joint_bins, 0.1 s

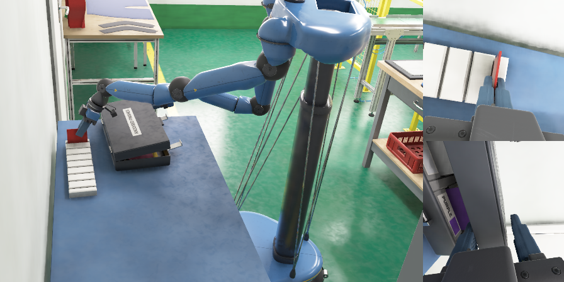R joints 3 -3 105 51 -37 -141, 611 -139 101, 88 42 -21, 19 9 98, 52. L joints -10 58 28 -18 -62 38, 814 153 72, 45 20 -87, 40 -92 -1, 6. Torso joints 621. Base. Camera 138 1868 1102, 7 -86 -50, -99 -12 8

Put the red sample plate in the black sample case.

128 128 128 128 128 128 140 128 119 151 130 115 123 9 128 128 128 128
